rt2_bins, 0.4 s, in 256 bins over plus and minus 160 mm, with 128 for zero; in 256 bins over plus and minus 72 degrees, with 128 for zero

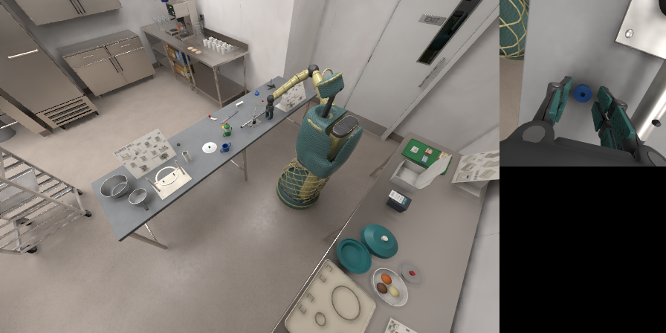R 691 -75 857, 0 0 -100, 100 6 0, 46. Base. Camera -379 1156 2145, 44 -37 -82, -67 -75 -2

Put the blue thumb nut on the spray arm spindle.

0 128 128 117 128 128 128 151 128 128 128
